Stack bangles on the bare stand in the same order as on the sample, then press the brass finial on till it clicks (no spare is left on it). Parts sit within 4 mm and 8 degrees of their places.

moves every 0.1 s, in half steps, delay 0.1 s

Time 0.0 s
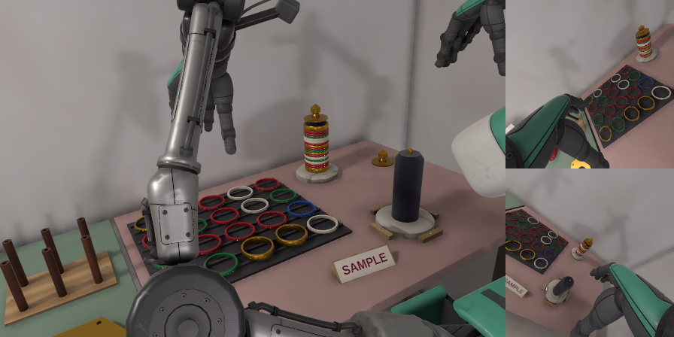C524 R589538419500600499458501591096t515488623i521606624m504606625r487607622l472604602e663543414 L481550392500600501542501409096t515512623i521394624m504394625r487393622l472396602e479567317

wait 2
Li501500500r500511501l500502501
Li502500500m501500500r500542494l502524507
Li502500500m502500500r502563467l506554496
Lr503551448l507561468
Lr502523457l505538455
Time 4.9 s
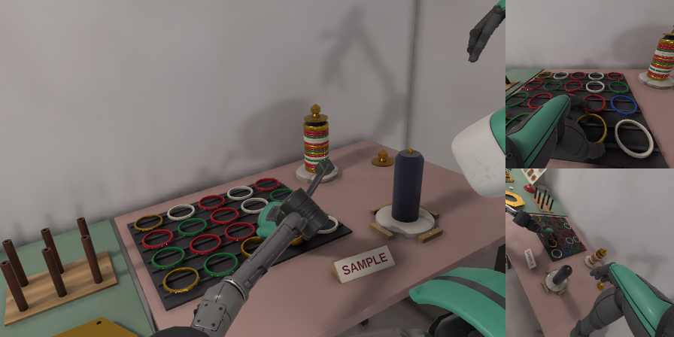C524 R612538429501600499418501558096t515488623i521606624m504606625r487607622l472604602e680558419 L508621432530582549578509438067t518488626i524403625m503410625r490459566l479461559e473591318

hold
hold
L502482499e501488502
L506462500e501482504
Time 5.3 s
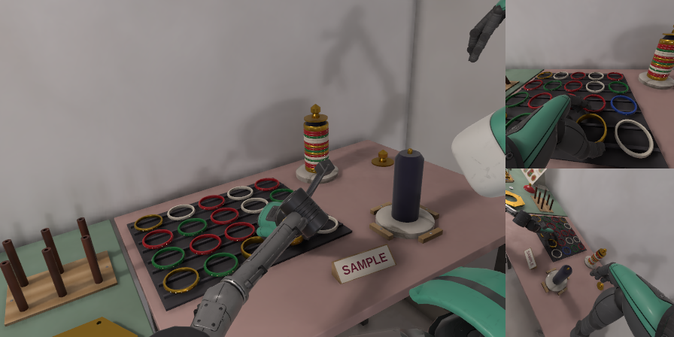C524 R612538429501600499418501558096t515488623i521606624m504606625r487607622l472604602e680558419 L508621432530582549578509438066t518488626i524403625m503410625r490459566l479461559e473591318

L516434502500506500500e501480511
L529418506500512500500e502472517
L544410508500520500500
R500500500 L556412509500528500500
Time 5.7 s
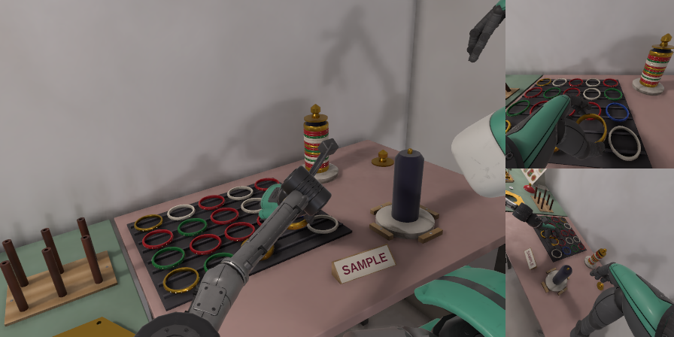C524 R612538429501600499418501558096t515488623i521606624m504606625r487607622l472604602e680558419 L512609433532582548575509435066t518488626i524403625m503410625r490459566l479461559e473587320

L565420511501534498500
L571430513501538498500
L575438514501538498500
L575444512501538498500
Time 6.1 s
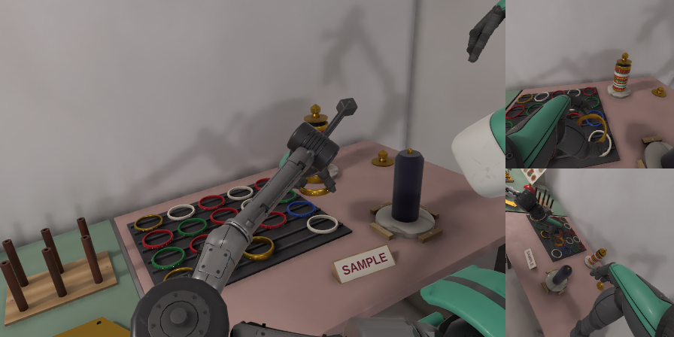C524 R612538429501600499418501558096t515488623i521606624m504606625r487607622l472604602e680558419 L528590435544582537555508417066t518487626i524403625m503410625r490459566l479461559e475580330

L579450513501538498500e515474545
L583456514502536499500
L589460516502536499500
L595466517501536498500
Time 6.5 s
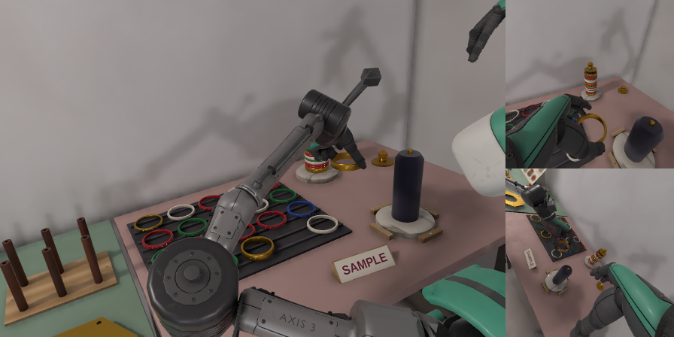C524 R612538429501600500418501558096t515488623i521606624m504606625r487607622l472604602e680558419 L543581437552582526534508406066t518487626i524403625m503410625r490459566l479461559e478575338

L599474518501534498500e534480567
L599482516501528498500e537480564
L586490513502518501500e533484553
L564494509502508501500e527484536
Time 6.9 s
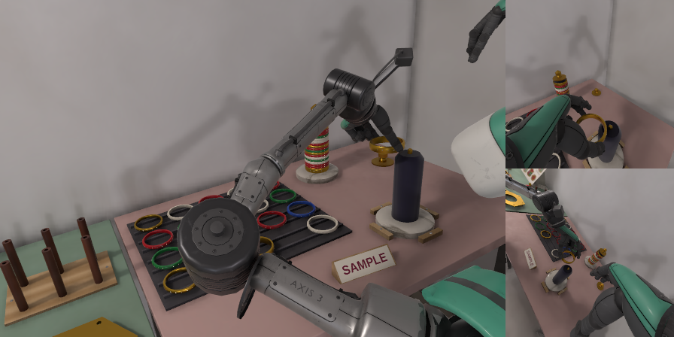C524 R612538429501600499418501558096t515488623i521606624m504606625r487607622l472604602e680558419 L564576440557581512510508401066t518487626i524403625m503410625r490459566l479461559e485572352

L534498505501502498500
L510498501501500498500
L500500500
hold
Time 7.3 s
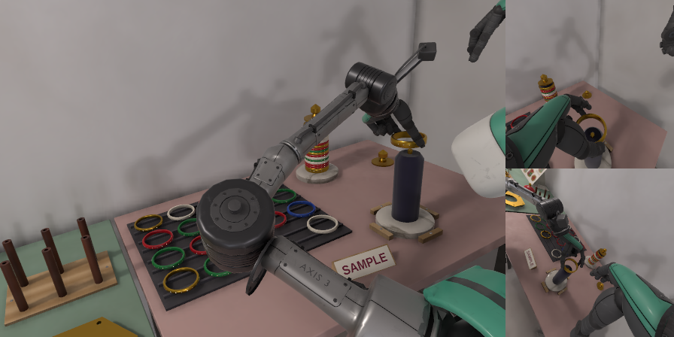C524 R612538429501600499418501558096t515488623i521606624m504606625r487607622l472604602e680558419 L573575442557581510506508401066t518487626i524403625m503410625r490459566l479461559e489569357

L501502498
L505514497
L507530496
L505546497
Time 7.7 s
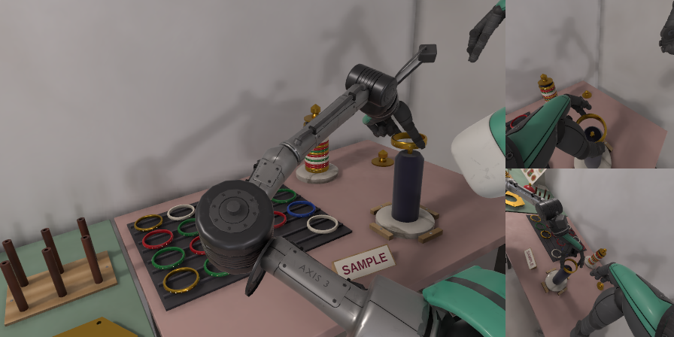C524 R612538429501600499418501558096t515488623i521606624m504606625r487607622l472604602e680558419 L573576442557581511507508401066t518487626i524403625m503410625r490459566l479461559e488570357

L501556498
L499574498
L501588498e484532491
L501598498e486532492
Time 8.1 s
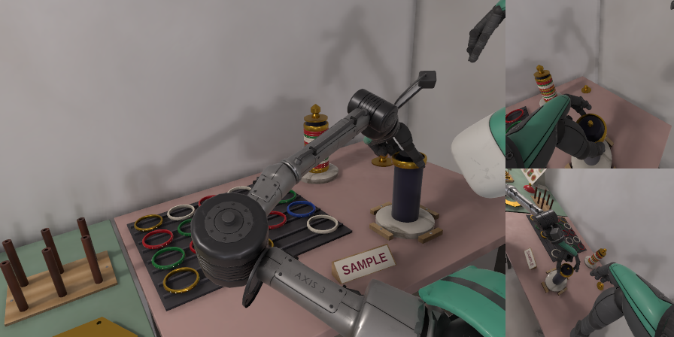C524 R612538429501600499418501558096t515488623i521606624m504606625r487607622l472604602e680558419 L574588441557581511507509401066t518487626i524403625m503410625r490459566l479461559e486575356

L501600498e487536494
L501596498e488538497
L501582498e494534500
L501558498e498522501
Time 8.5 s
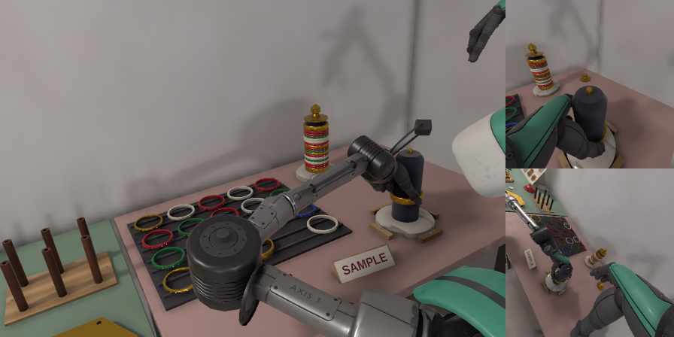C524 R612538429501600499418501558096t515488623i521606624m504606625r487607622l472604602e680558419 L574609441557581511506509401066t518487626i524403625m503410626r490459566l479461559e483582355

L501538498
L501520498
hold
hold
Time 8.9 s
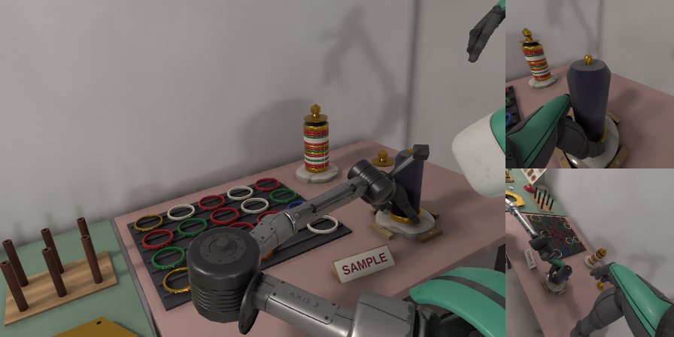C524 R612538429501600499418501558096t515488623i521606624m504606625r487607622l472604602e680558419 L574619441557581511506509401066t518487626i524403625m503410626r490459566l479461559e483586356

Lt500496500m500504500
L500498500t500499500m500501500
L498490499t500501500i500499500m500499500
L494478498t500501500i500498500m500499500
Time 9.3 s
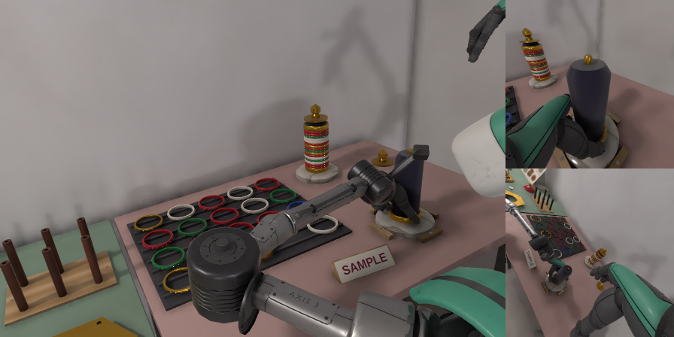C524 R612538429501600499418501558096t515488623i521606624m504606625r487607622l472604602e680558419 L574619441557581511506508401067t518488626i524403625m503409626r490459566l479461559e483586356

L492454500t500502500i500498500m500498500
L492432500t500503500i500497500m500498500
L494410498t499510500i500498500m501495500e505460495
L498396499t498511499i500501500m502496500e509456498
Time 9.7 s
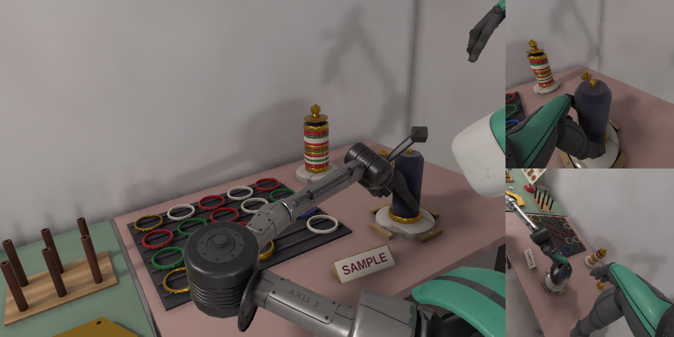C524 R612538429501600499418501558096t515488623i521606624m504606625r487607622l472604602e680558419 L572608441557581511507508401073t518490626i524399625m503407626r490459566l479461559e483583355

L499388502t498510499i500503500m502497500e514456504
Re505498495 L498392501t498506499i500504500m502499500e515460504
L474414503t498504499i500502500
L447440506500496500500
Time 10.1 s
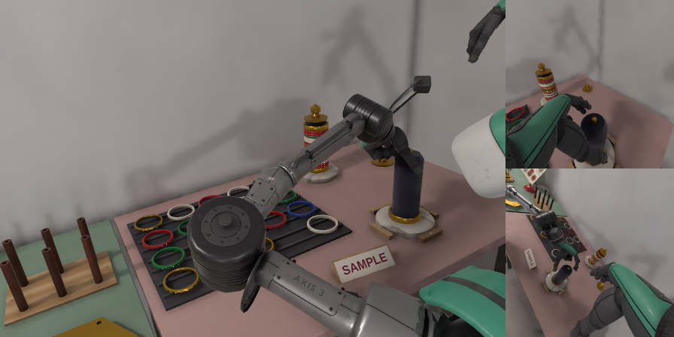C524 R612538429501600499418501558096t515488623i521606624m504606625r487607622l472604602e680558419 L571585441557581511506509401084t516502625i524403625m506403626r490459566l479461559e485574355

L419484509500484500500
L404518511500474500500t500501500
L400540510500468500500e472518449
L402544509499464502500e476514450
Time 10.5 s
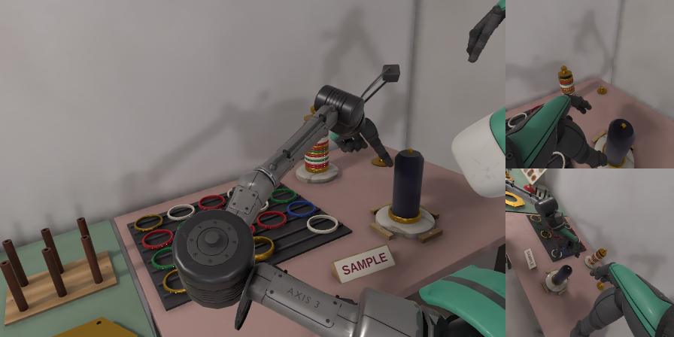C524 R612538429501600499418501558096t515488623i521606624m504606625r487607622l472604602e681557419 L554584444556581518520508402086t515504625i524403625m506403626r490459566l479461559e482575349

L409544508499462502500e482514454
L413546508499462502500
L415546508499462502500
L415550508499462502500
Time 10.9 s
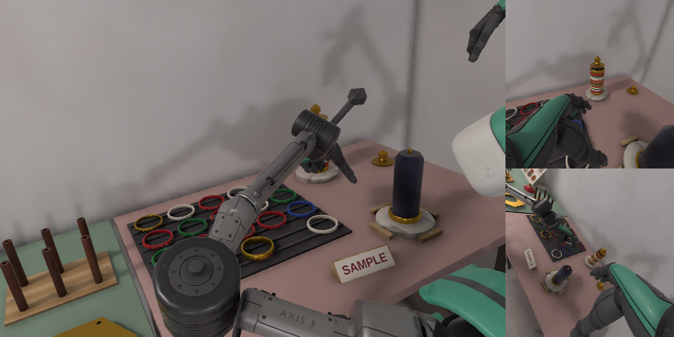C524 R612538429501600499418501558096t515488623i521606624m504606625r487607622l472604602e681557419 L534593446548582532545508411086t515504625i524403625m506403626r490459566l479461559e478578339

L412550509499462502500
L412550509499462502500
L411552509500464500500e495512482
L411552509500468500500
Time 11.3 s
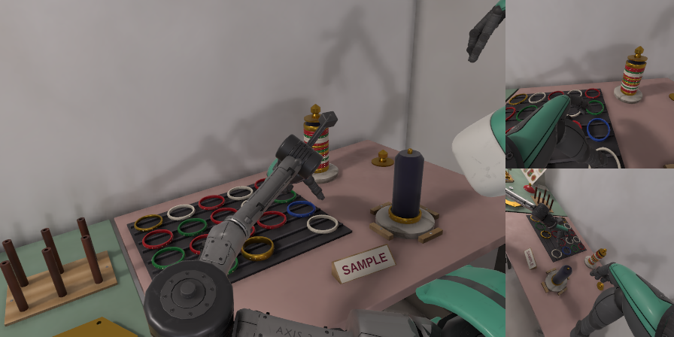C524 R612538429501600499418501558096t515488623i521606624m504606625r487607622l472604602e681557419 L515604448537582544568508427086t515504625i524403625m506403626r490459566l479461559e475583334

L423544510499478502500
L440536509499486502500
L466518503
hold
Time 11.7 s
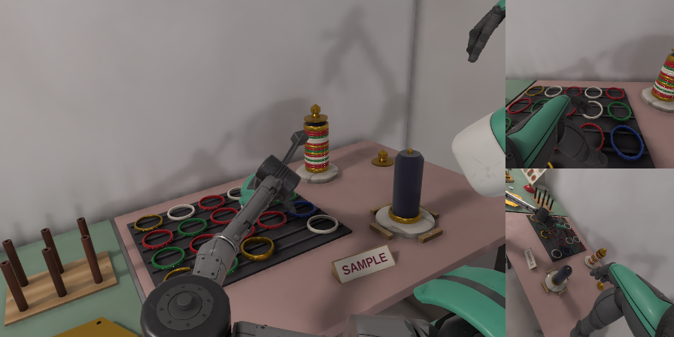C524 R612538429501600499418501558096t515488623i521606624m504606625r487607622l472604602e681557419 L499613450530582549578508438086t515504625i524403625m506403626r490459566l479461559e474586331

L500498500
hold
L502504501
L503520497
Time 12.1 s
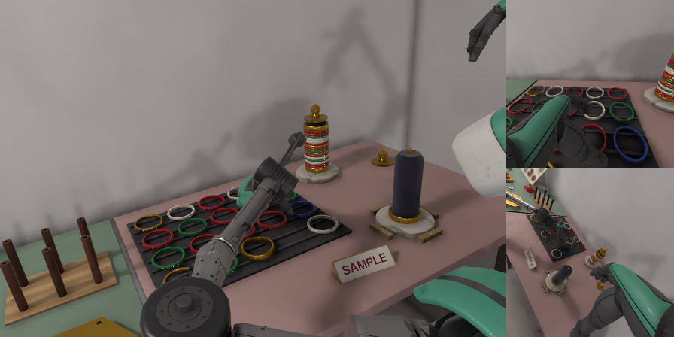C524 R612538429501600499418501558096t515488623i521606624m504606625r487607622l472604602e681557419 L499614451530582549578509438086t515504625i524403625m506403626r490459566l479461559e474586331

L503538495
L501540496
L501530498
L500516500
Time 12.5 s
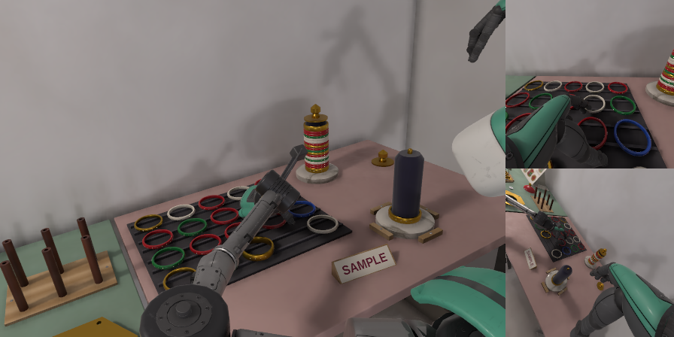C524 R612538429501600499418501558096t515488623i521606624m504606625r487607622l472604602e681557419 L499620450530582549578509438086t515504625i524403625m506403626r490459566l479461559e474589331

hold
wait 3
Lt500497500m498506500
Lt502489501
Lt502487501m498506500
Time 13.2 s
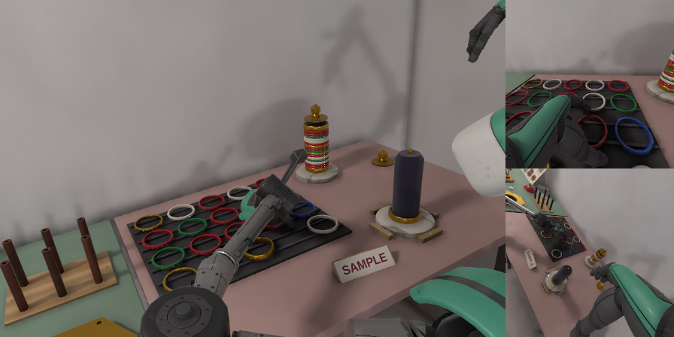C524 R612538429501600499418501558096t515488623i521606624m504606625r487607622l472604602e681557419 L499622450530582549578509438085t515503625i524403625m506404626r490459566l479461559e474589331

Lt502488501m499506500
Lt501491500m500505500
Lt501493500m500505500
Lt501492500m500506500
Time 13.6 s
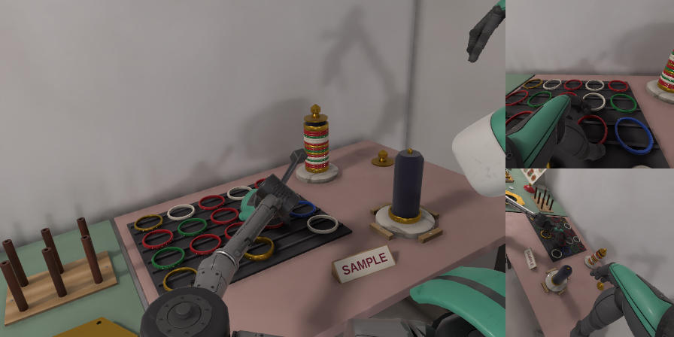C524 R612538429501600499418501558096t515488623i521606624m504606625r487607622l472604602e681557419 L499622450530582549578509438068t517490626i524403625m504411626r490459566l479461559e474589331

hold
Lt500493500m500506499
Lt499494500
hold
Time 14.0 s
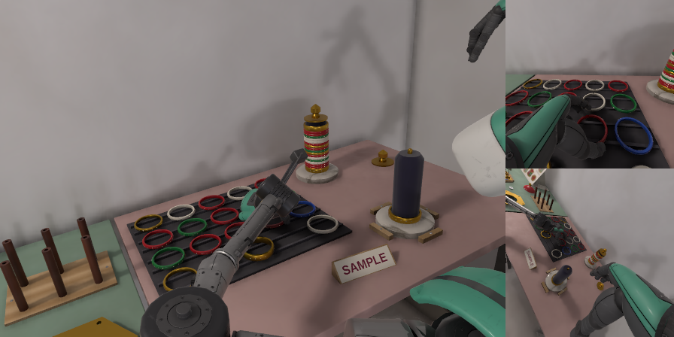C524 R612538429501600499418501558096t515488623i521606624m504606625r487607622l472604602e681557419 L499622450530582549578509438067t519489626i524403625m503412626r490459566l479461559e474589331

hold
L502482499
L506462500
L517438498500502500500e503476505
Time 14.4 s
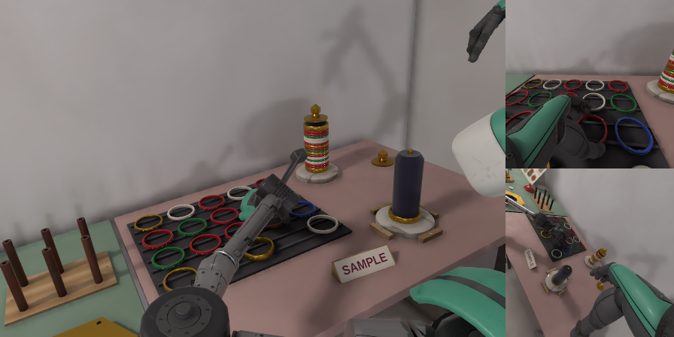C524 R612538429501600499418501558096t515488623i521606624m504606625r487607622l472604602e681557419 L499621450530582549578509438067t518489626i524403625m503412626r490459566l479461559e474589331

L528426495500506500500e505466505
L545418496500516500500e506472510
L557420495500524500500e506474510
L566426493501528498500
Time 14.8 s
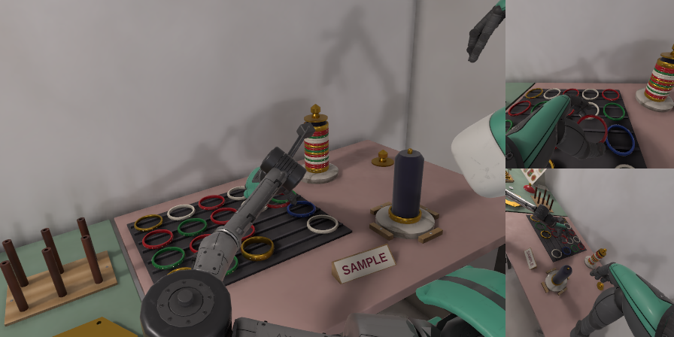C524 R612538429501600499418501558096t515488623i521606624m504606625r487607622l472604602e681557419 L505606449532582547574509434067t518489626i524403625m503412626r490459566l479461559e475584332

L572432493501530498500
L579438492501534498500
L583444491501536498500
L585450492501536498500
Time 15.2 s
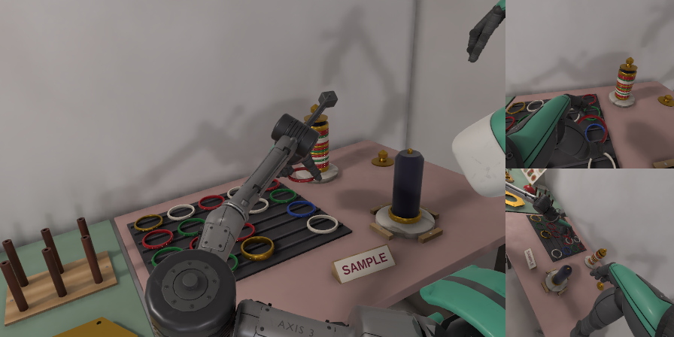C524 R612538429501600499418501558096t515488623i521606624m504606625r487607622l472604602e681557419 L523590447544581538555508417067t518489626i524403625m503412625r490459566l479461559e477578337

L585454492501536498500e515480529
L587460492501534498500
L591464492502534499500
L596474491501534498500
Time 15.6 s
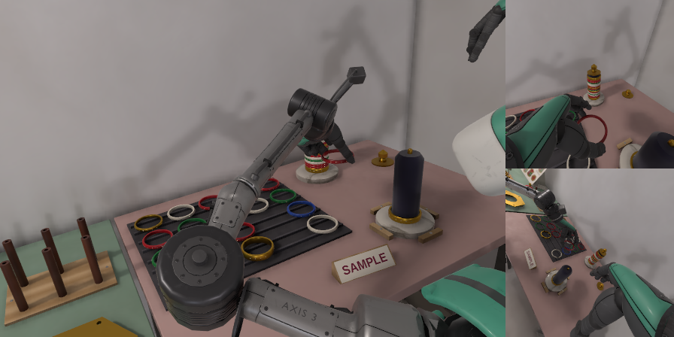C524 R612538429501600499418501558096t515488623i521606624m504606625r487607622l472604602e681557418 L539582446552581527536508407067t518489626i524403625m503412625r490459566l479461559e479575342

L596476491501532498500
L598480491501528498500e526480540
L596486491501522498500
L581494491500514500500
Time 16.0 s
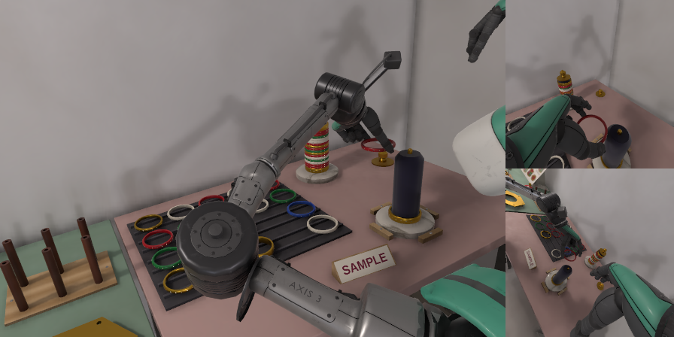C524 R612538429501600499418501558096t515488623i521606624m504606625r487607622l472604602e681557419 L560577443557581514513508401067t518489626i524403625m503412625r490459566l479461559e484572351

L562498492
L533500494
L511500499
L500500500501502498500
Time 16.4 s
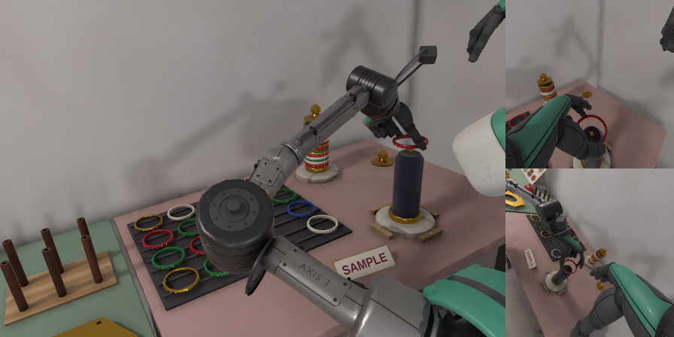C524 R612538429501600499418501558096t515488623i521606624m504606625r487607622l472604602e681557419 L574576442558581511507508401067t518489626i524403625m503412625r490459566l479461559e489569357

hold
hold
hold
hold
L500514500
